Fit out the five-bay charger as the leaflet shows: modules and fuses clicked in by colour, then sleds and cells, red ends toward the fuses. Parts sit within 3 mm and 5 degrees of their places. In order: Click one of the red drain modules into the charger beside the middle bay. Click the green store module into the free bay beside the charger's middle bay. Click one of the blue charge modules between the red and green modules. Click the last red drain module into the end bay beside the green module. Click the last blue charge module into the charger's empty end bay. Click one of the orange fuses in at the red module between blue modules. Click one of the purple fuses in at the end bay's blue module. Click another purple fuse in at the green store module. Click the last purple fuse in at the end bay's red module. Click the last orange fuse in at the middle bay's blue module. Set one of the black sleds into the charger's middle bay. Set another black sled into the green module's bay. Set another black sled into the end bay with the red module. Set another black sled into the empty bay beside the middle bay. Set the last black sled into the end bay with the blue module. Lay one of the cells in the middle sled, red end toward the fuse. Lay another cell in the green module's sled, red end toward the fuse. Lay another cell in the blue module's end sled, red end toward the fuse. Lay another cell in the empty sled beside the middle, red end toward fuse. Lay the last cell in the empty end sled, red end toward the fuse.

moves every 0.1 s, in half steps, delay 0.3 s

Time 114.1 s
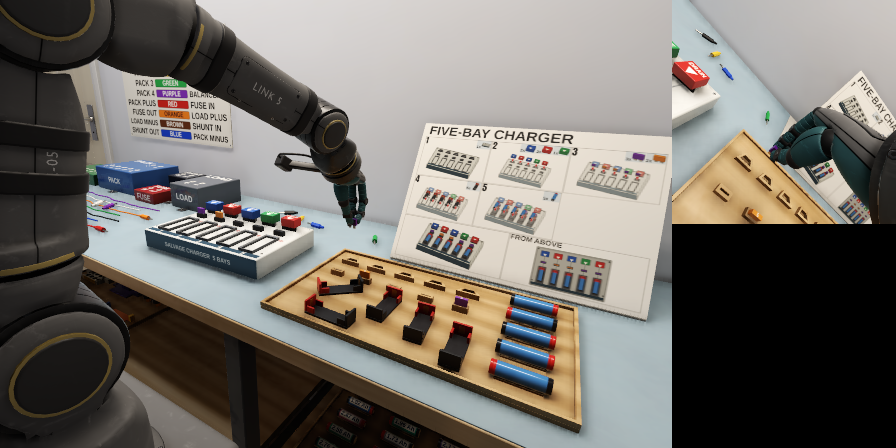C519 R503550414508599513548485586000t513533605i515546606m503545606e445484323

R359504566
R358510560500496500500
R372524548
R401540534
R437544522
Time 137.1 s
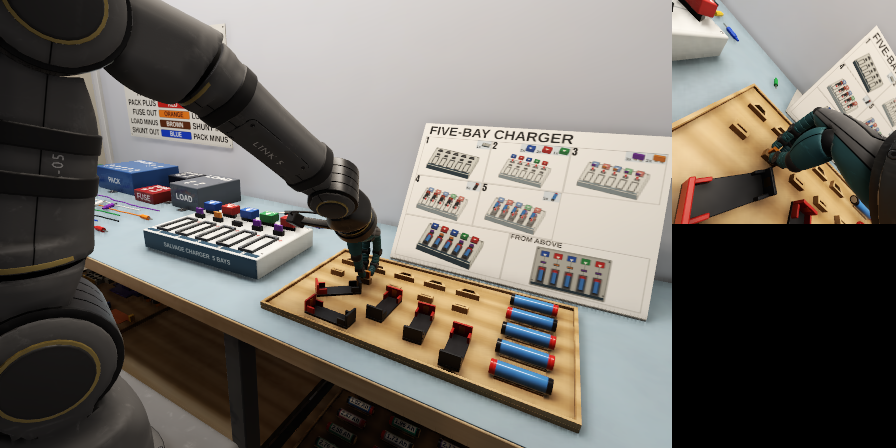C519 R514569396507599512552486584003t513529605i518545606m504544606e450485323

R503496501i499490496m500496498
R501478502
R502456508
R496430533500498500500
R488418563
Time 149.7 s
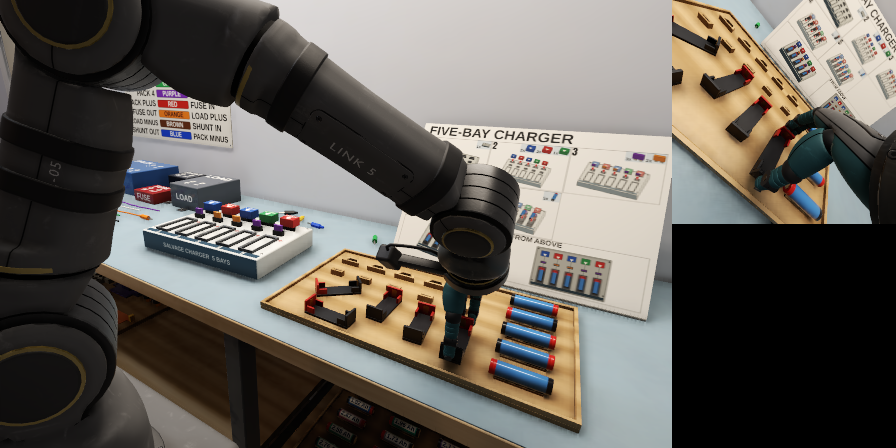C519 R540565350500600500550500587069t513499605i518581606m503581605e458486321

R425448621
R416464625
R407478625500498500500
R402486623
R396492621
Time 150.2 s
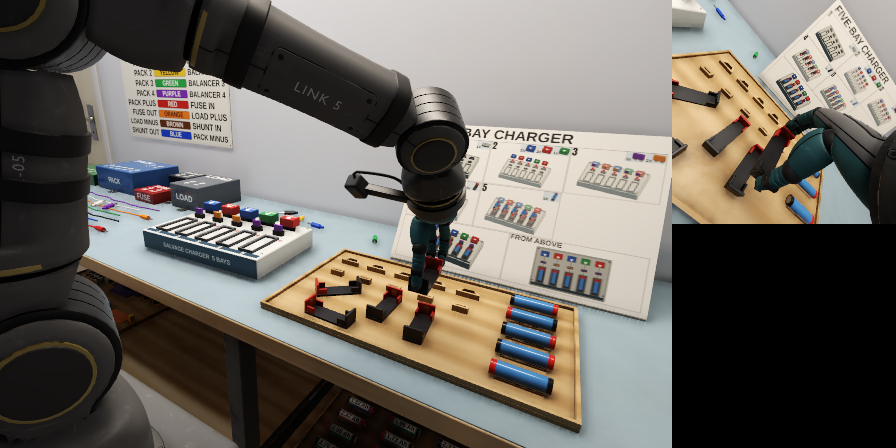C519 R529551369500600500549500587069t513499605i518581606m503581605e448484318

R392496617501498502500
R387498610
R381500604
R377500599502498499500
R372500593
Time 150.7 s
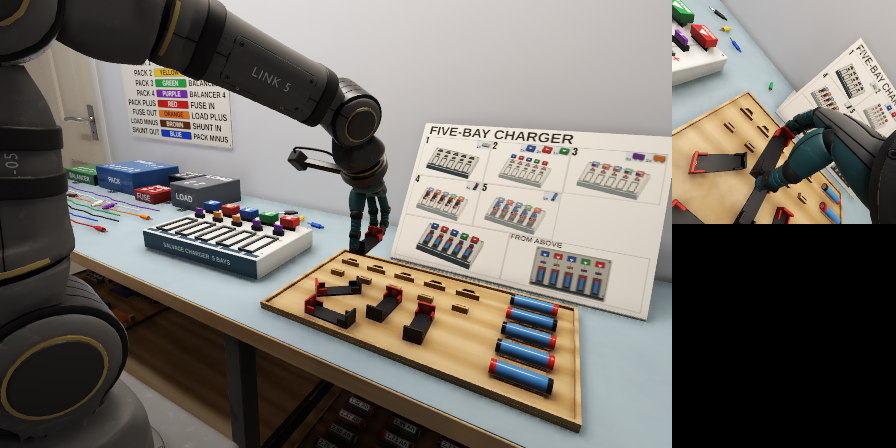C519 R509550391500600500548500588069t513499605i518581606m503581605e442484317

R369498588
R366498581501498502500
R363500575
R359500571501498502500
R355500563t502516501i499489501
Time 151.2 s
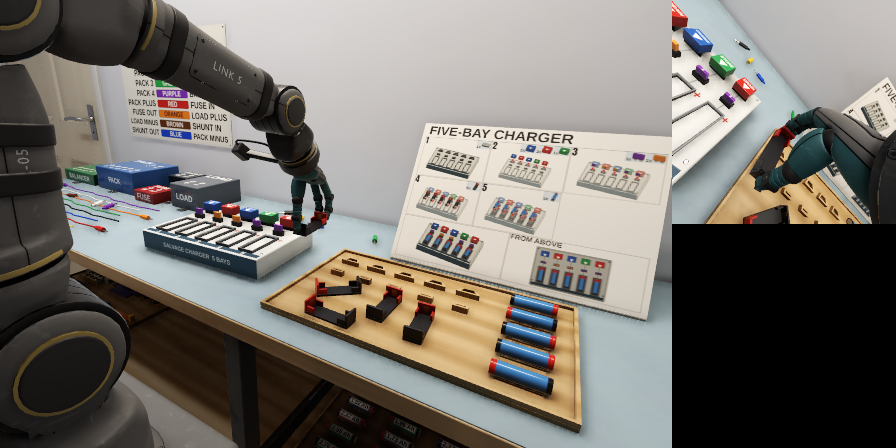C519 R485550409501600500547500588069t513499605i518581606m503581605e440484317

R353500558
R353508549501498502500
R359518544
R385536533
R417548522t499516501
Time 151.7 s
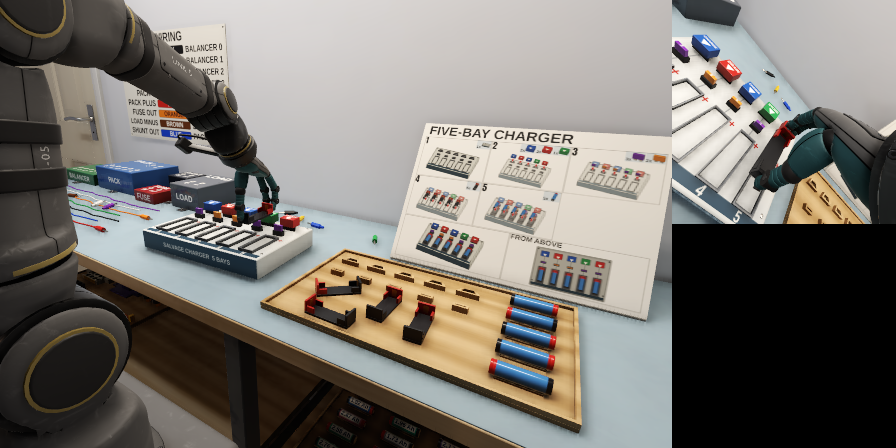C519 R457550422500600500546500589069t514499605i517581606m503581605e440484322

R452542512
hold
hold
hold
hold
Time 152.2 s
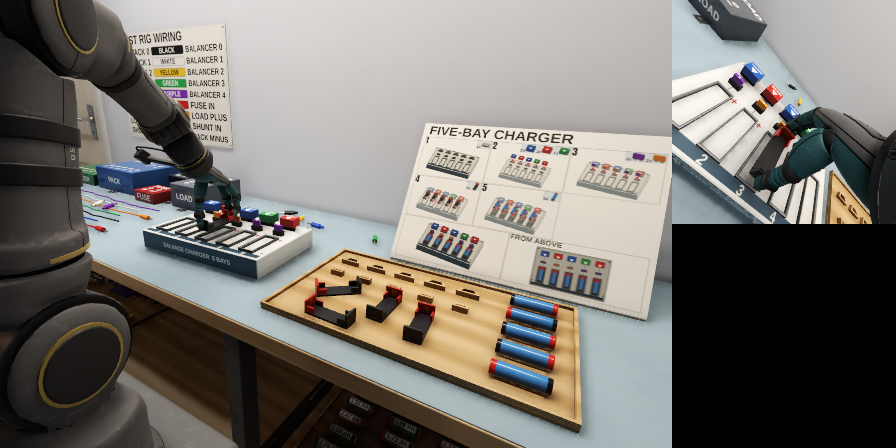C519 R441557426500600500546500589069t514499605i517580606m503581605e441485328

hold
hold
hold
R504500500
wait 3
R502498499
Rt499516501m501493500
hold
R502500499
R502504499497500499500
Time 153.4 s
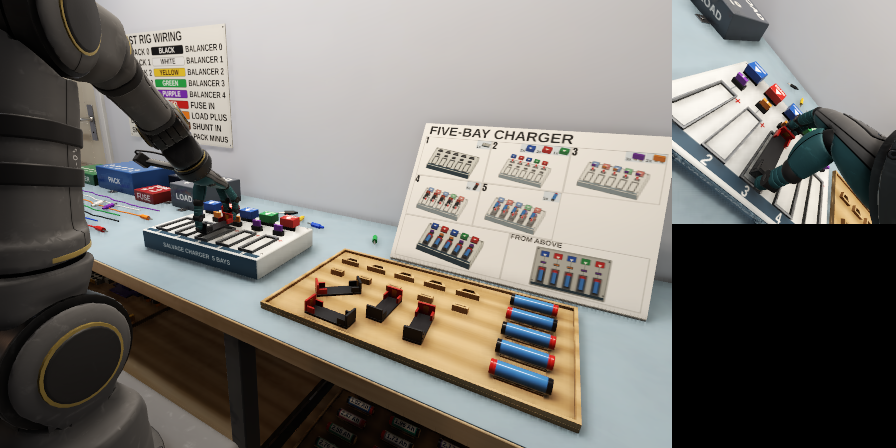C519 R441557426500600500546500589069t514499605i517580606m503581605e441485328

R502508499495500498500
R500512500
R500514500
R500516500
R502514499
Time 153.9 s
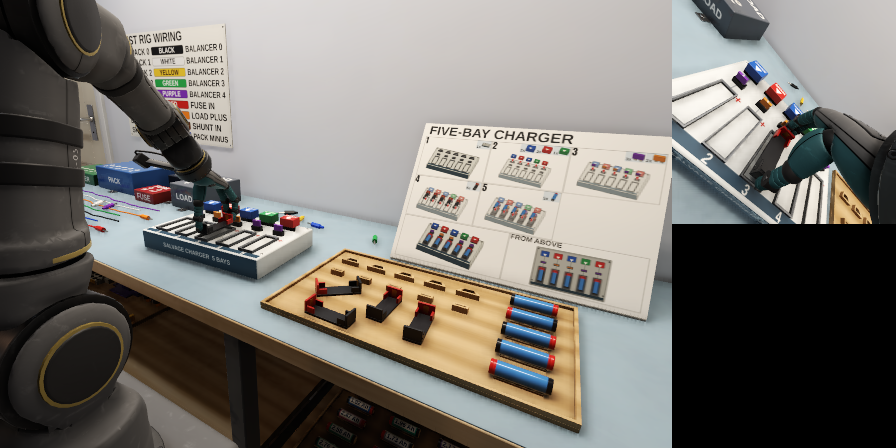C519 R441558426500600499546501589069t513499605i517580606m504581605e441485329

R502510499
hold
hold
hold
Rt500512501i500492501m500495500
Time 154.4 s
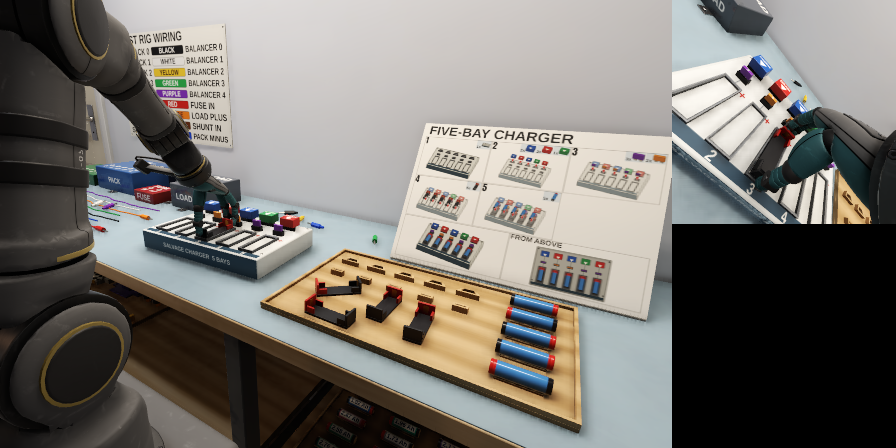C519 R440561426500600498546502589069t513499605i517580606m504581605e442485330

R503498501t500504500i500497500m500498500
Rt500499500i500501500m500501500
Rt500499500i500501500m500501500
R502498499t500499500i500502500m500502500
R502498499t500498500i500502500m500503500
R502492499t500495499i500505499m500506500
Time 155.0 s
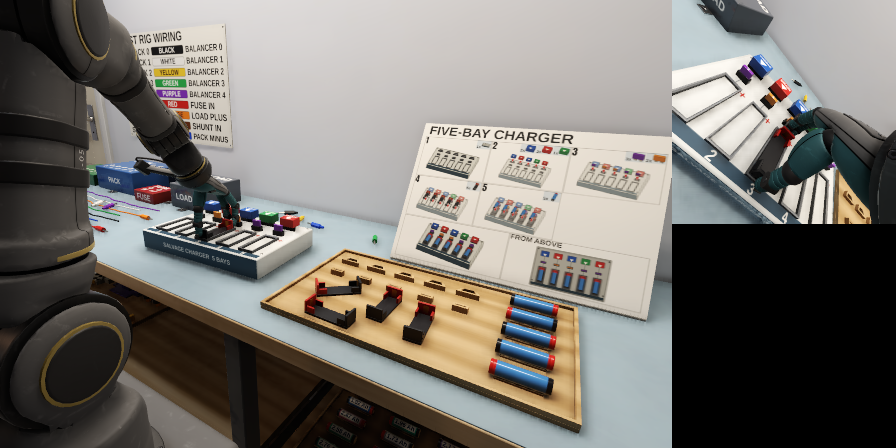C519 R441561426500600498546502589073t513496605i518582605m504582605e442485330

R502484499
R502470499
R506456499t500498500i500502500
R531446496
R565444491t500499500
R600456483
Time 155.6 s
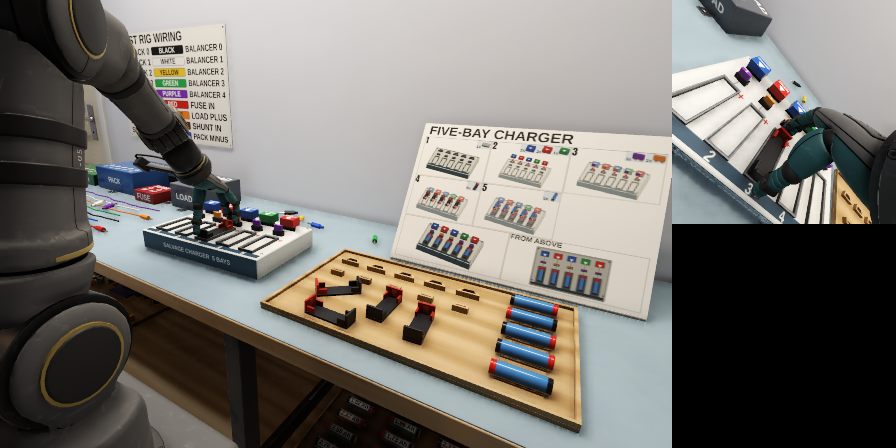C519 R441558426500600498546502589081t513492604i518587605m504588605e441485328

R627472474
R644486466
R651494458
R649498450503500501500
R647498442
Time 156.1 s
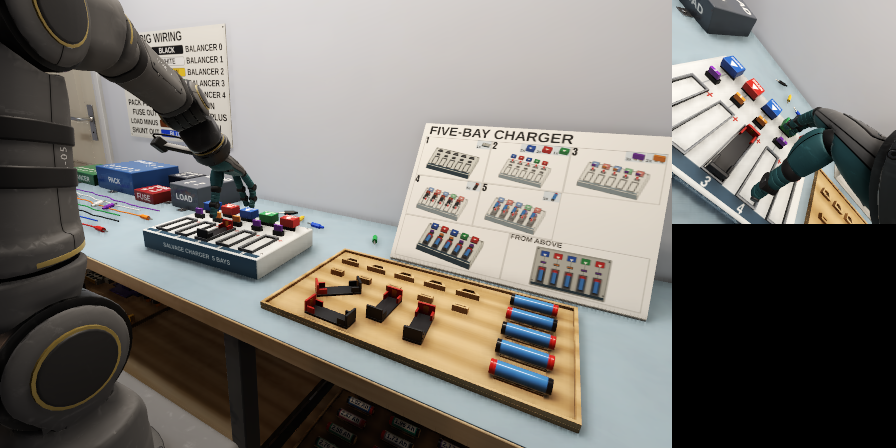C519 R455550423500600498546502589081t513490604i518588605m504588605e441484323

R643500433
R640500426
R635500417
R630500410
R624500402
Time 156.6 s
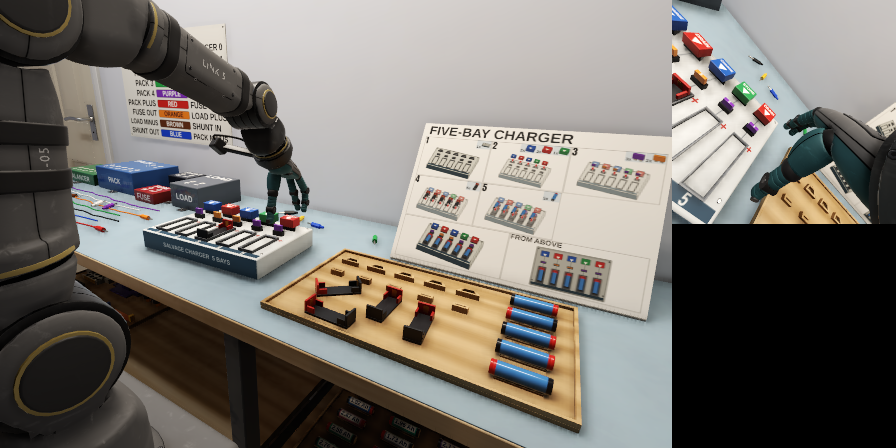C519 R483549413499600499546501589081t513490604i518588605m504588605e442484320

R619500398
R611504391
R607508386502500499500
R600516381
R594526377
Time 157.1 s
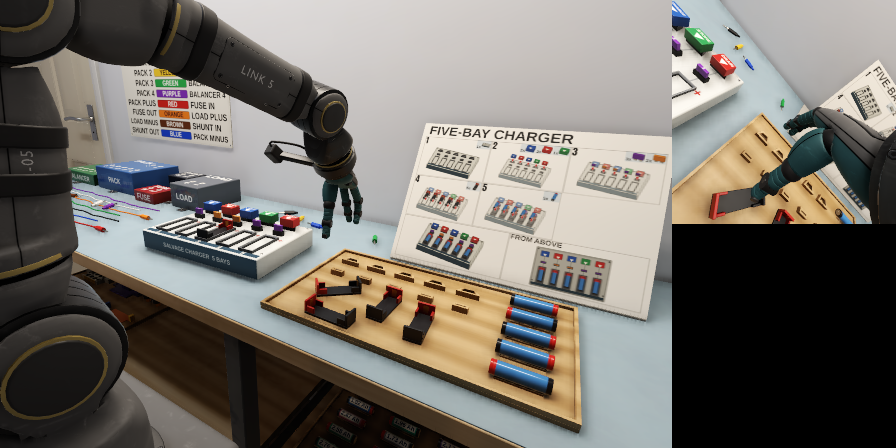C519 R507550395499600499546501589081t513490604i518588605m504588605e444484318

R583542378
R573556385
R556568409
R536570436
R520554464
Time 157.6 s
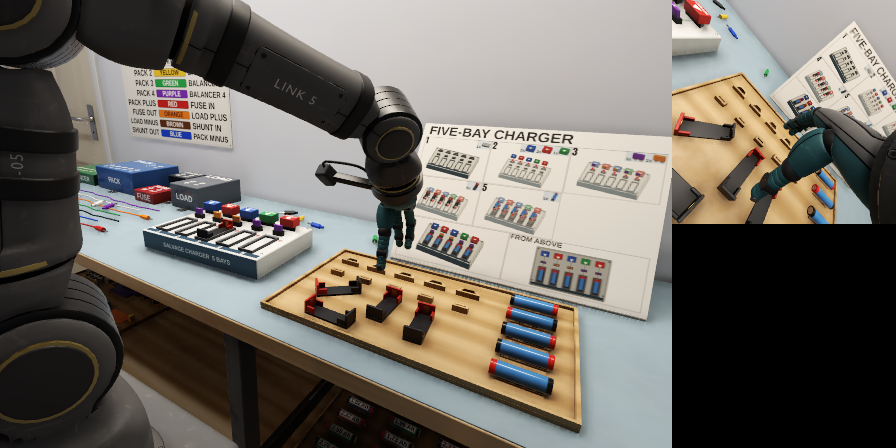C519 R525554372500600500546500589081t513490604i518588605m504588605e448484319

hold
hold
hold
hold
hold
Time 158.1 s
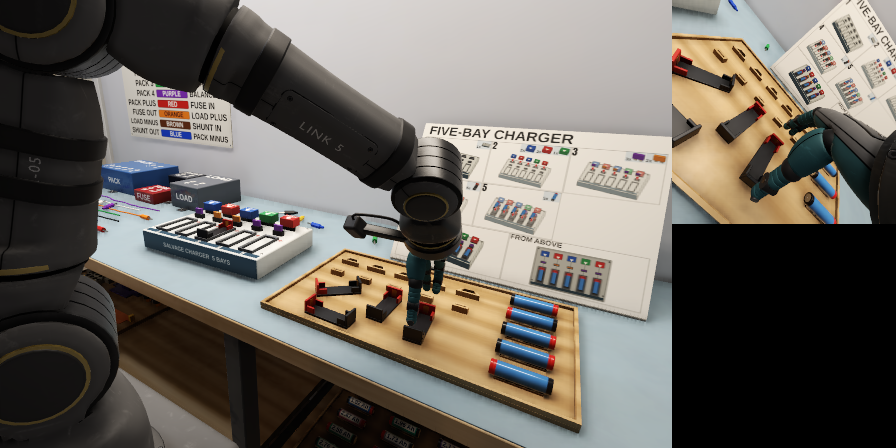C519 R531564362500600500546500589081t513490604i518588605m504588605e453485320

hold
R499500503
hold
hold
R499500503
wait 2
R500508500
R500516500
R500524500
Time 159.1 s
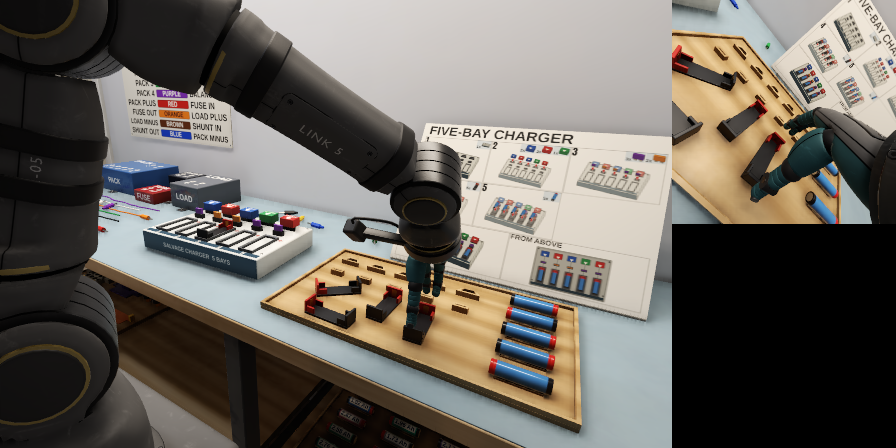C519 R531565362500600500546500589081t513490604i518588605m504588605e453485320

R500526500
R500522500
R500518500
hold
hold
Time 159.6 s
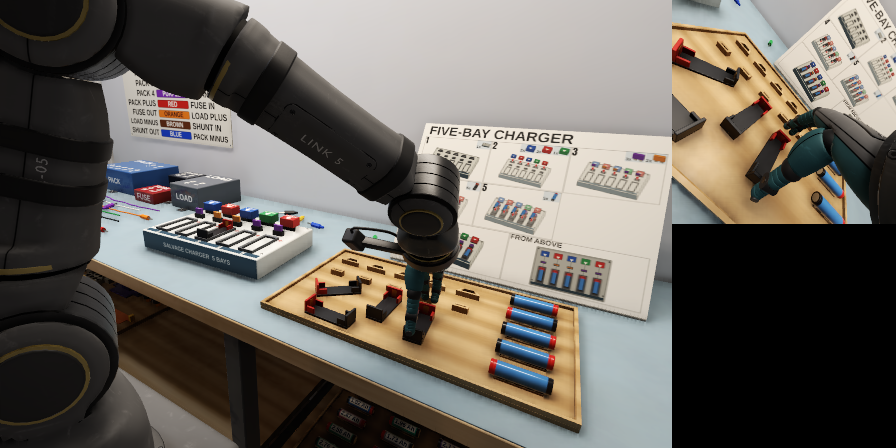C519 R531568362500600500546500589081t513490604i518588605m504588605e454486321

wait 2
Rt500503501i500496501m500498500
Rt500508501i500494501m500492500
Rt500511501i500494501m500489500
Rt500505500i500495500m500496500
Rt500499500i500499500
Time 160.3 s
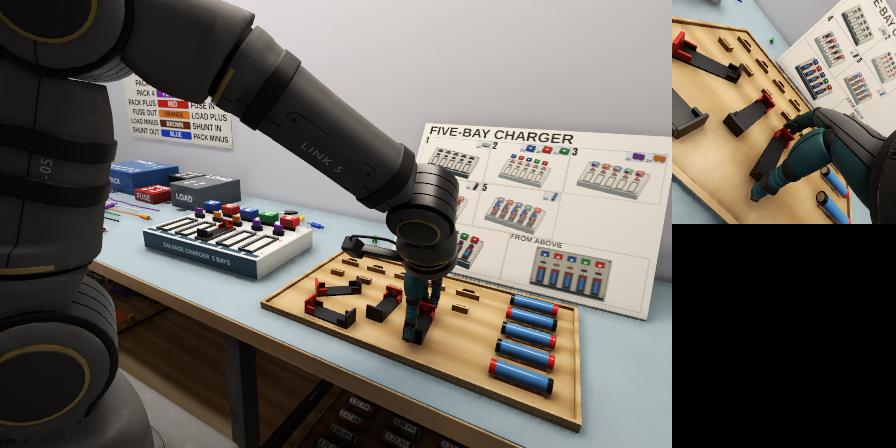C519 R531570362500600500546500589080t513493604i518585605m504586605e455486321

Rt500505501i500497501m500499500
Rt500513502i500494501m500496500
Rt500518502i500490502m500494500
R503496501i500490501
R503478501i500489501m500493500
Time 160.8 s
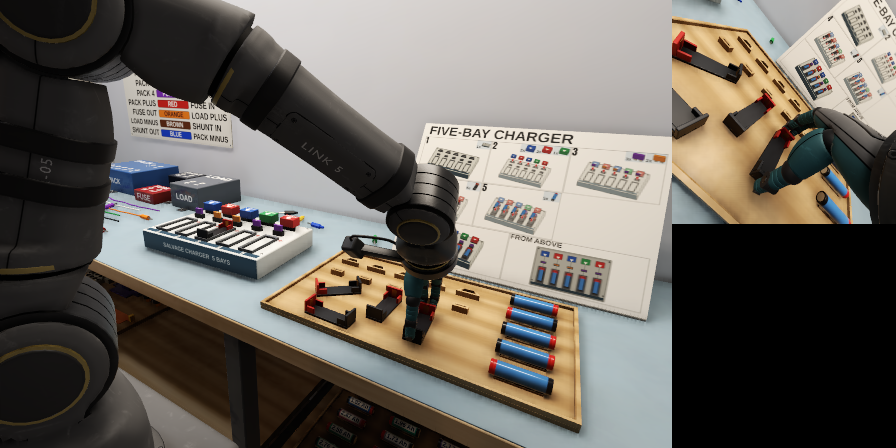C519 R531570362500600500546500589071t513498605i518582606m504582605e455486321

R500456504t501515501
R492428524t501516501
R479410548i499491501
R461412581
R448426603
